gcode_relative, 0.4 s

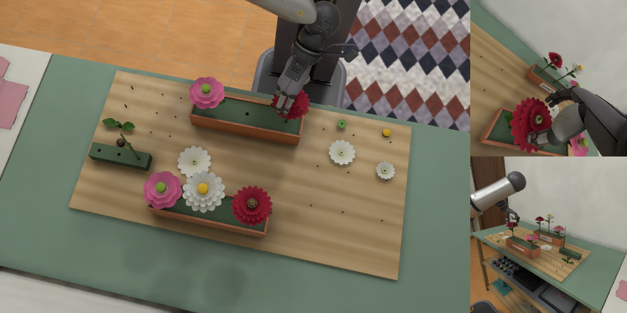R 433 -42 987, -1 0 -100, 92 -39 -1, 60, tips 13 3 104, 20 76 105, 6 75 106, -8 33 55. Base. Camera 886 -65 1859, -31 -8 -95, -21 98 -1

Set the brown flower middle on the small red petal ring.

G91 G1 X3.1 Y-11.1 Z51.8 A-0.2 B-0.1 C-2.8 S59.9
